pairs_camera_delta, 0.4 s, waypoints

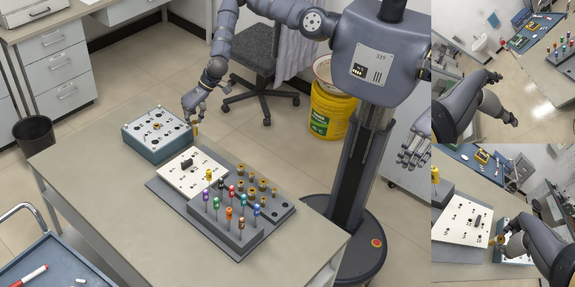R -77 -80 1702, 0 73 69, -88 33 -35, 10, tips 15 29 124, 15 63 126, 7 45 63, -10 42 56, -22 41 52. L 492 15 1151, 0 72 69, 75 -46 48, 96, tips 15 12 123, 21 -106 124, 4 -106 125, -13 -107 122, -28 -104 102. Base. Camera 2143, 0 -73 -69

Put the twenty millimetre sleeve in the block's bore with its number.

R: position x=-63 y=-44 z=+59 rotation rx=+0.2 ry=+5.6 rz=+5.7 grip=-10 thumb thumb_x=+2 thumb_y=+14 thumb_z=-4 index index_x=+3 index_y=-14 index_z=-5 middle middle_x=+0 middle_y=-1 middle_z=+1 ring ring_x=+0 ring_y=+0 ring_z=+0 little little_x=+1 little_y=+0 little_z=+0 | L: position x=+0 y=+0 z=+0 | base forward=+0 left=+0 turn_left=+0.0
